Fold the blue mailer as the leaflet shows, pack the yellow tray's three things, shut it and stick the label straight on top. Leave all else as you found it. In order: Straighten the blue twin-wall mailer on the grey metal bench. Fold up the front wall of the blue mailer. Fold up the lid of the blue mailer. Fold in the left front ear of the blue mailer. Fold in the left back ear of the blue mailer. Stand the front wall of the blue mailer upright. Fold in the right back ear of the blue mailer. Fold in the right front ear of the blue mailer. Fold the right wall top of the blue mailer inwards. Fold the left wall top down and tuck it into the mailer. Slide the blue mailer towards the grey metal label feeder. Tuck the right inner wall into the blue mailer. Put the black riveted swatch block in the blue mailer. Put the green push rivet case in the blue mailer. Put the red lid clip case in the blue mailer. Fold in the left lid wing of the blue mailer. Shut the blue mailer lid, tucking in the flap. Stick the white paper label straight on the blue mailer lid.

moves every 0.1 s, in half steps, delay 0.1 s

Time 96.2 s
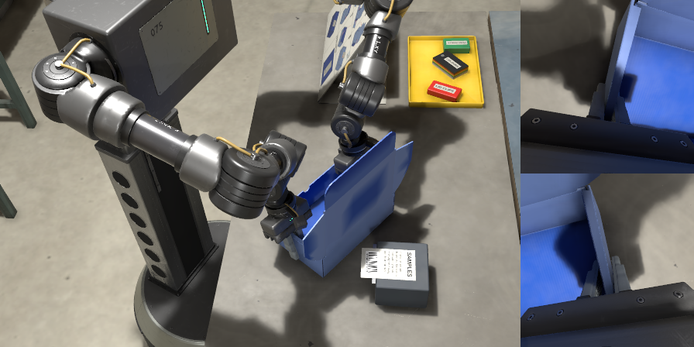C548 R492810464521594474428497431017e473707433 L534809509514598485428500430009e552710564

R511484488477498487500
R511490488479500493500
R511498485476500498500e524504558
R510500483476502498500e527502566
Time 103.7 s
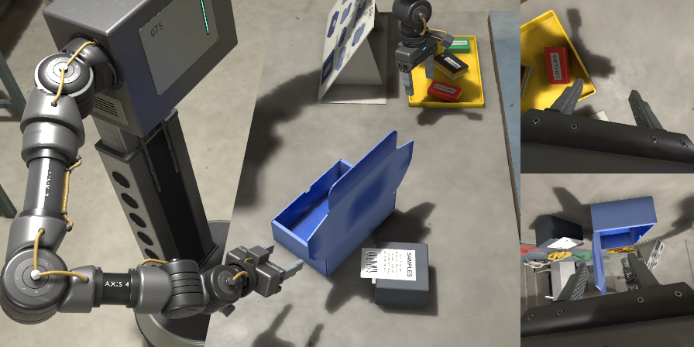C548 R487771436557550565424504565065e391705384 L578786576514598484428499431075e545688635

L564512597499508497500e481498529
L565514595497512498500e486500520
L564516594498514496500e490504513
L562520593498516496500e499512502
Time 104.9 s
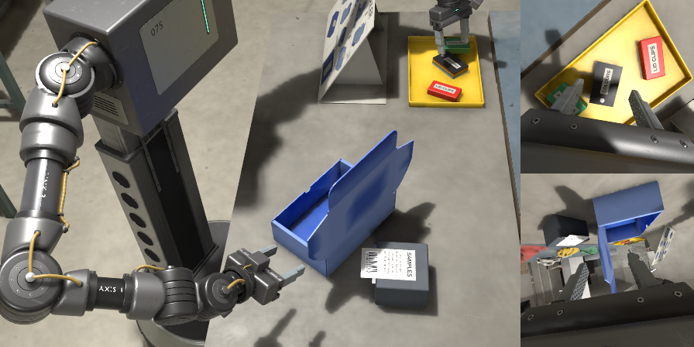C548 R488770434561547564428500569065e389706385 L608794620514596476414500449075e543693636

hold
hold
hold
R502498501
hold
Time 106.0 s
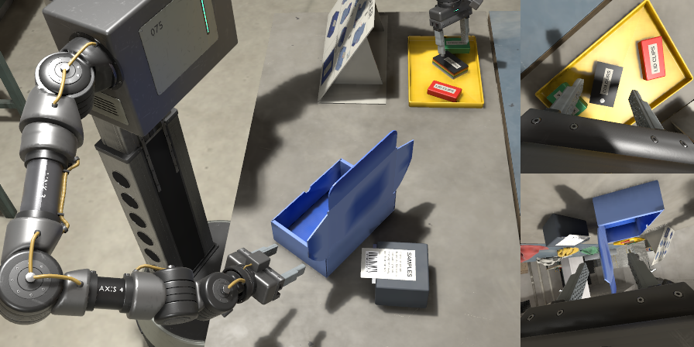C548 R488770434561547564428500569065e389706385 L608794620514596476414500448075e543693636

L502568497500502500500
L500570500
L500560500
L497536501
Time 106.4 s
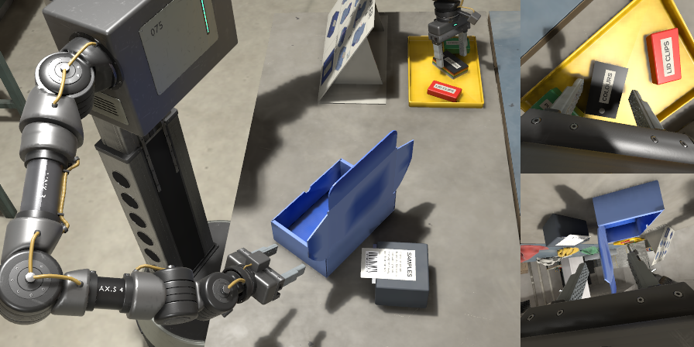C548 R488770434561547564428500569065e389706385 L608807619514596476414500449075e545702630

L498516499
hold
L500498500500500500497
hold
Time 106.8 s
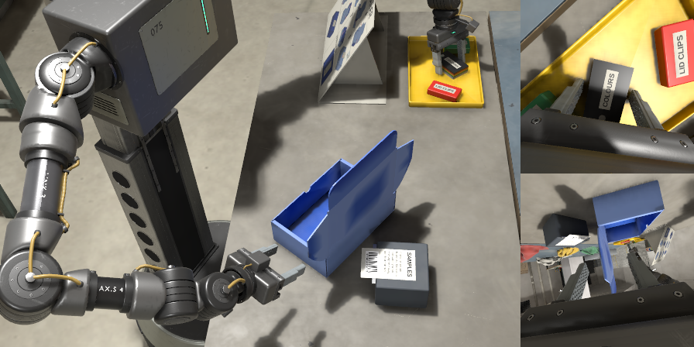C548 R488770434561547564428500569065e389706385 L608811620514596476414500449075e545706628

hold
L500500500500500500497
hold
L500500500500500500497
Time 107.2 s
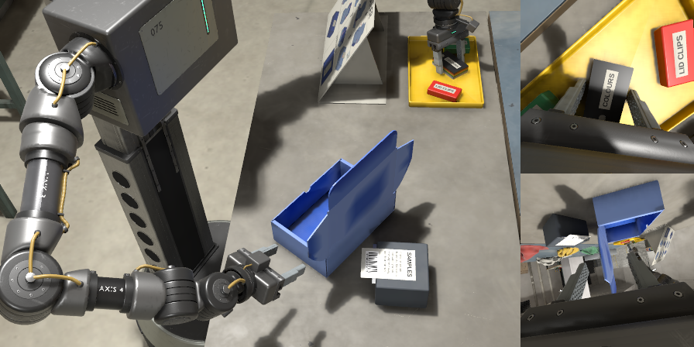C548 R488770434561547564428500569065e389706385 L608811620514596476414500449069e545706628

hold
L498500499500500500497
hold
L500500500500500500497
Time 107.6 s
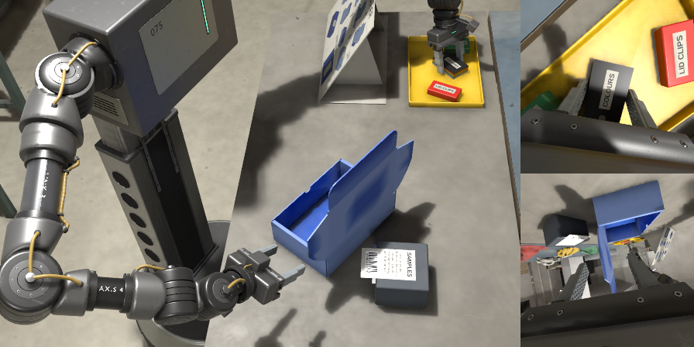C548 R488770434561547564428500569065e389706385 L608811620514596476414500449063e545706628

hold
L500500500500500500497
hold
L500498500500500500497
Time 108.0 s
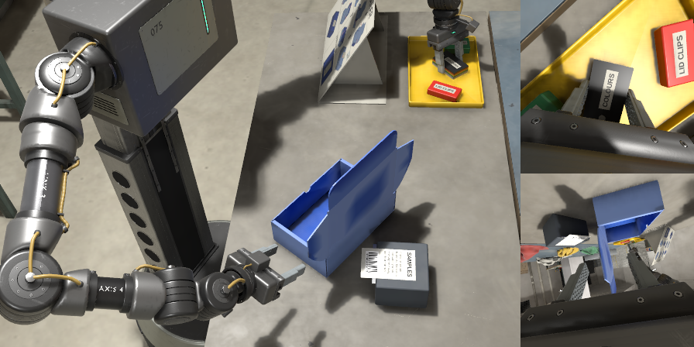C548 R488770434561547564428500569065e389706385 L608811620514596476414500449057e545706628

hold
L500500500500500500497
hold
L500500500500500500497
L500498500500500500497
L500498500500500500497
hold
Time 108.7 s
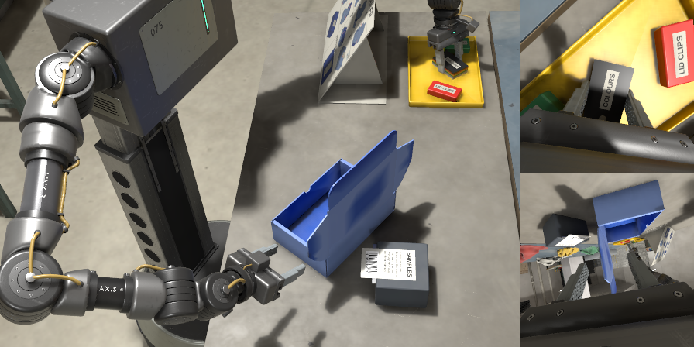C548 R488770434561547564428500569065e389706385 L608811620514596476414500449053e545706628

L500500500500500500497
L500496500
L500478500
L500454500
L500422500
L499402502
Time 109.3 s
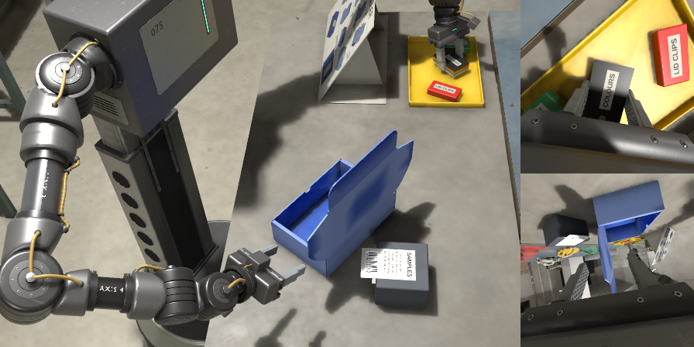C548 R489770434561547564428500569065e389706385 L608808620514596476414500449053e545703630

L499404502
L497428501500500500500
L498462499
L500486500
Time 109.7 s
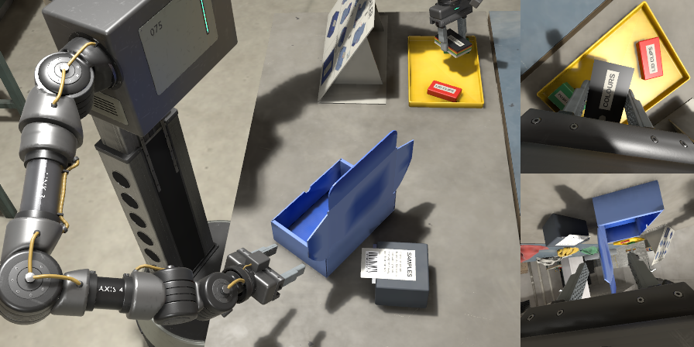C548 R488770434561547564428500569065e389706385 L608791620514596476414500449053e543691637

hold
hold
hold
L488494481
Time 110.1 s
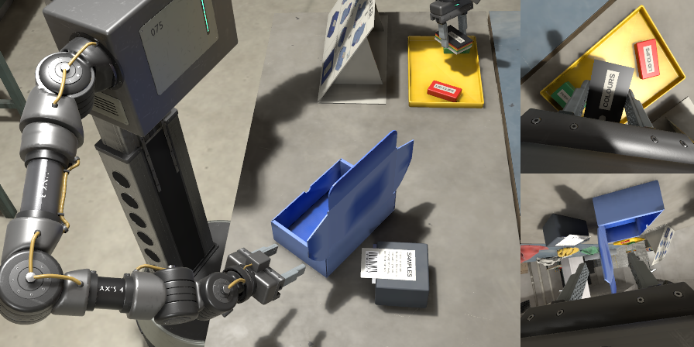C548 R488770434561547564428500569065e389706385 L608789620514596476414500449053e543690638

L475490460
L455484433
L443482419
L436478406
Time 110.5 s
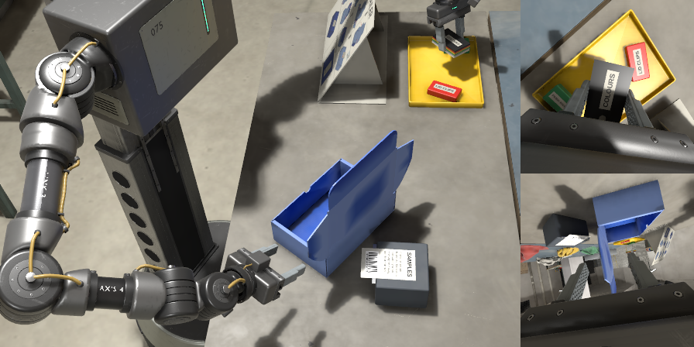C548 R488770434561547564428500569065e389706385 L604787613514596477414500449053e541689641

L433478404
L434478402e498486503
L435478405e506488494
L436478403e511490485
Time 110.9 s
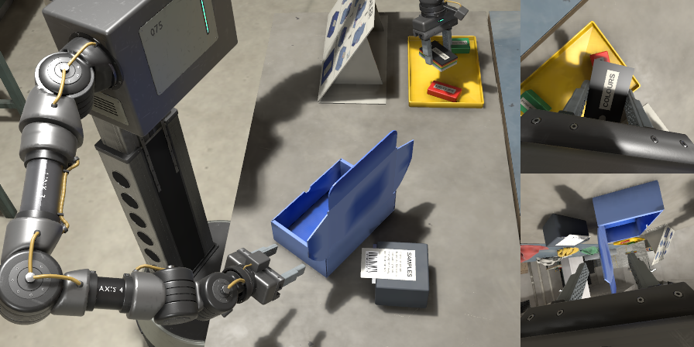C548 R488770434561547564428500569065e389706385 L591783595514596477414500449053e538687644

L435478405e517492478
L435478405
L435480405
L435482405
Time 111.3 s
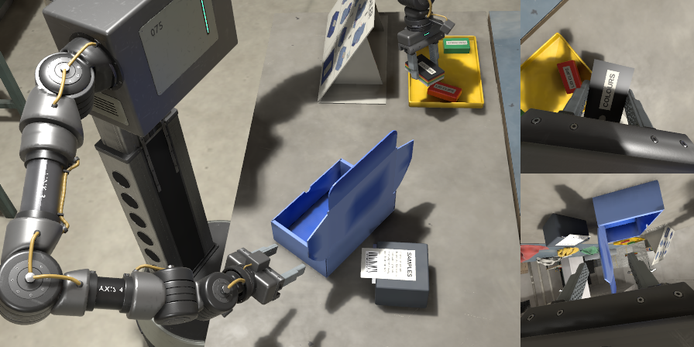C548 R488770434561547564428500569065e389706385 L579779576514596477414500449053e541685640

L435484405
L435490405499498502500e538494430
L436494406499496502500e538492418
L437500404500494500500
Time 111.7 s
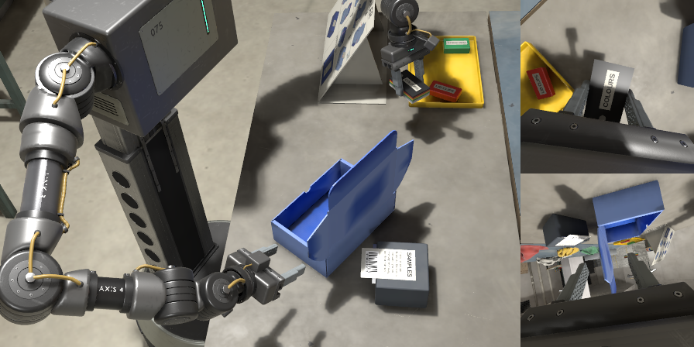C548 R488770434561547564428500569065e389706385 L566776558514596477414500449053e548684629

L435506405500492500500
L435514405500492500500
L436516406500490500500
L435520405500490500500e522512365
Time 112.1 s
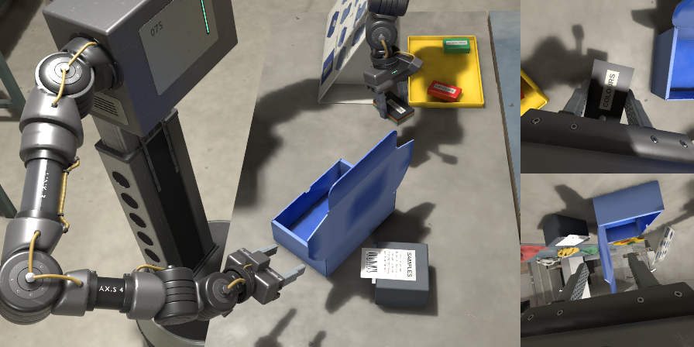C548 R488770434561547564428500569065e389706385 L554777540515596477417500444053e555684610

L435520405500490500500e514514363
L435520405500490500500e503518361
L435520405497488501500e489520362
L435520405498488499500
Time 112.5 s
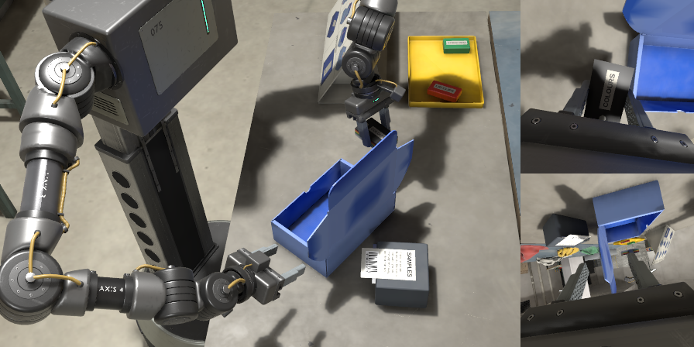C548 R488770434561547564428500569065e389706385 L542781521517596479421500439053e558688584

L435522408500488500500
L436520406500490500500
L436520406500490500500
L437524409500490500500
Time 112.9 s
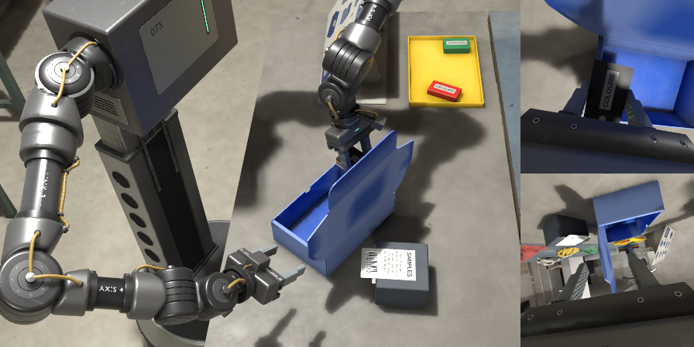C548 R488770434561547564428500569065e389706385 L529785503518596479426500433053e554692557

L442530416500490500500e449528399
L461550443e456538431
L480570470
L495588493498498499500
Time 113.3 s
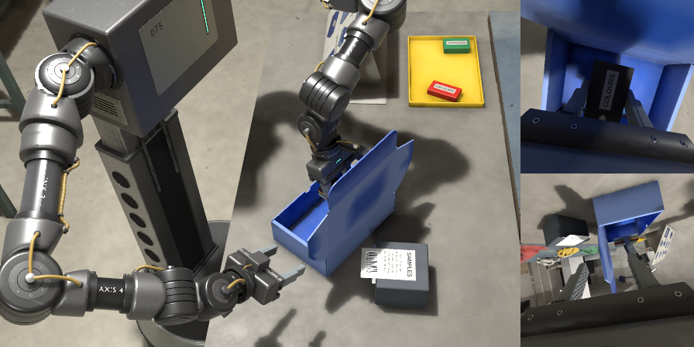C548 R488770434561547564428500569065e389706385 L519792487520596481430500429053e544698538

L500592500
R501500503 L501576503
L502552501500500500508
L500526500
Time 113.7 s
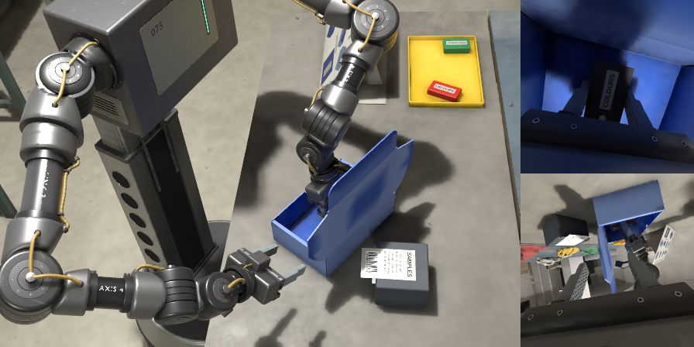C548 R489770434561547564428500569065e389706385 L518808486520596481431500428053e541710537

hold
hold
hold
hold
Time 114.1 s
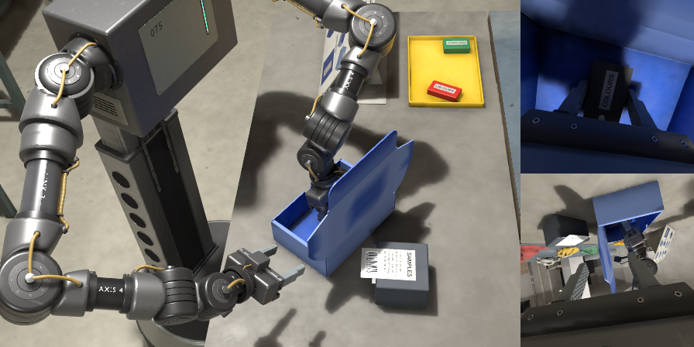C548 R488770434561547564428500569065e389706385 L518811485520596481431500428061e540712538

hold
L500478500
L499450502
L500416500
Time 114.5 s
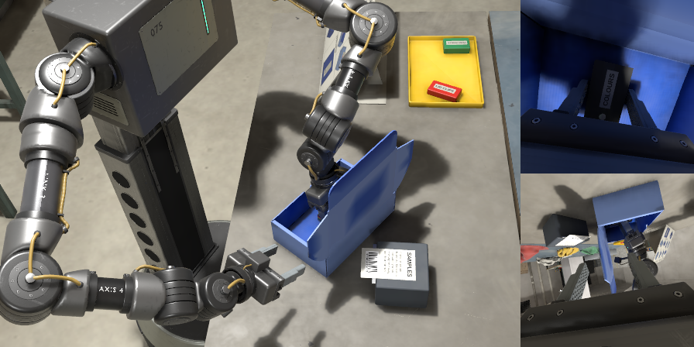C548 R488770434561547564428500569065e389706385 L518809486520596481431500428061e540712538

L501398505500500500497e522422499
L516404525500498500500e528422516
L532422553500494500500
L549448579502490501500
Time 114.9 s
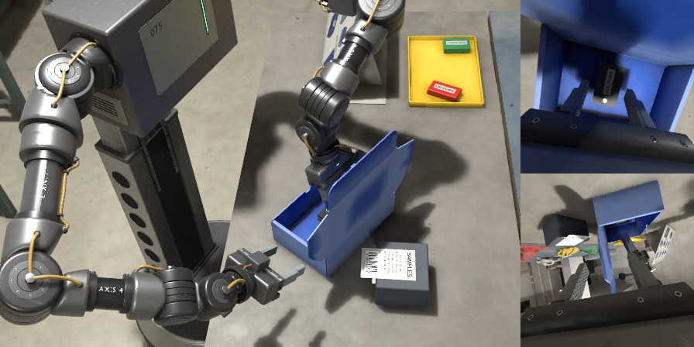C548 R488770434561547564428500569065e389706385 L519791488520596481431500427058e544699538

L557460593500488500500
L562466600500488500500
L561466602500488500500
L561466602502488501500e535462617
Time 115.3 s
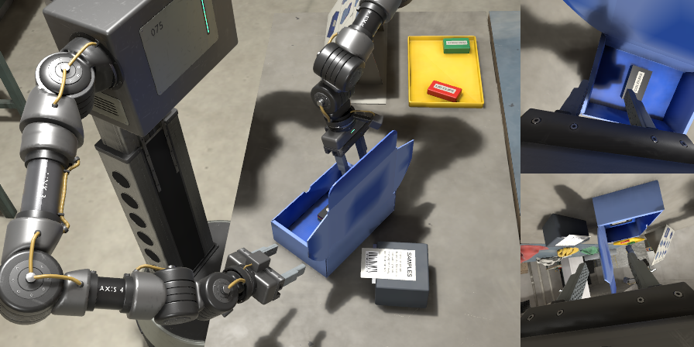C548 R488770434561547564428500569065e389706385 L530783506522596482437500422058e553691554

L559466598502488501500
L561466599500486500500
L560468601500486500500
L561468602500488500500
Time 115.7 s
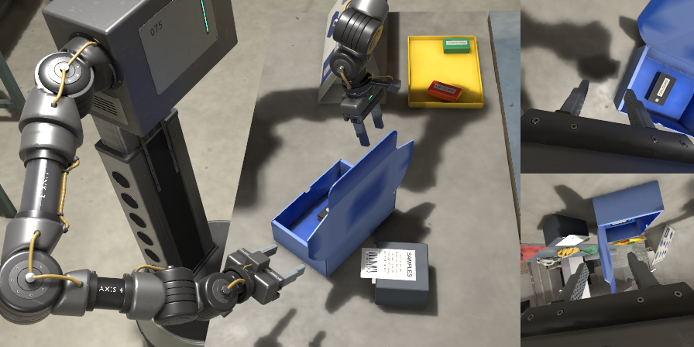C548 R488770434561547564428500569065e389706385 L542777525523596484444499417058e558685578

L561466602502488501500
L561466602502488501500e481472630
L562468600501488498500
L561474599501488498500
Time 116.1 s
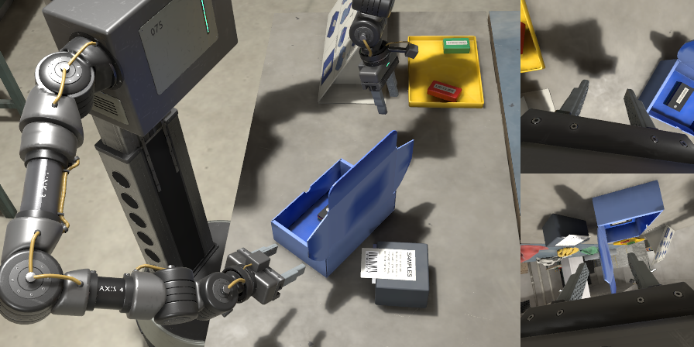C548 R488770434561547564428500569065e389706385 L554770545524596486451500413058e557680604

L561482599500488500500
L562492600500486500500
L561502602500486500500
L561512599500488500500
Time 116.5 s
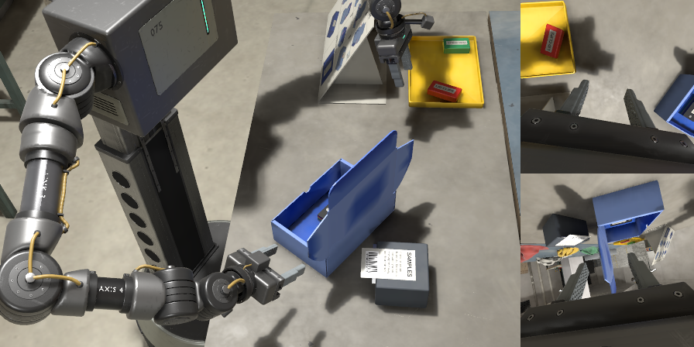C548 R488770434561547564428500569065e389706385 L566767565525596488458500409058e549679627

L559520598500488500500e456512572
L559530598501488498500e458512561
L559534598501488498500e461512552
L561538599501488498500
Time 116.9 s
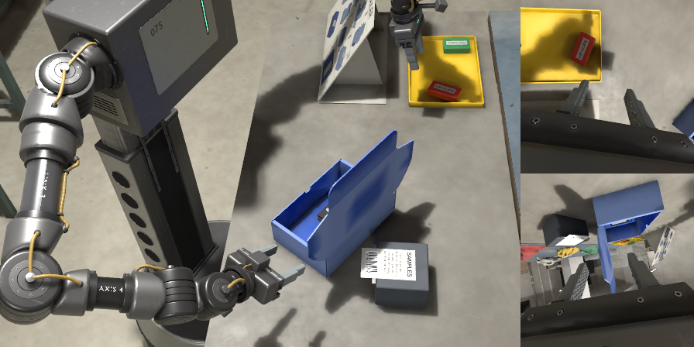C548 R488770434561547564428500569065e389706385 L577772584526596490466500406058e540682642

L560538601500488500500
L560538601500488500500
L559536598500488500500
L559536598501488498500
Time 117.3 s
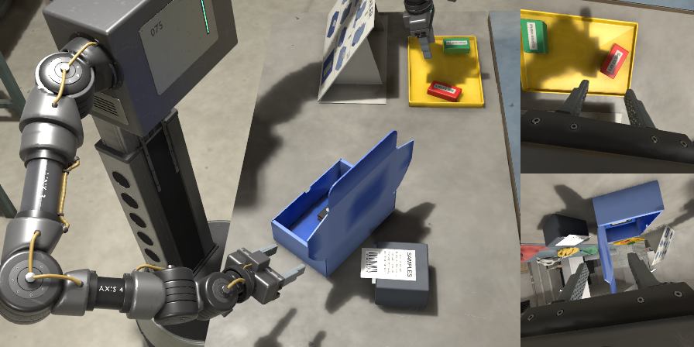C548 R488770434561547564428500569065e389706385 L589779603526596492473499404058e534685649

L559538598501486498500
L559538598501488498500
L559536598500488500500
L561536599500488500500
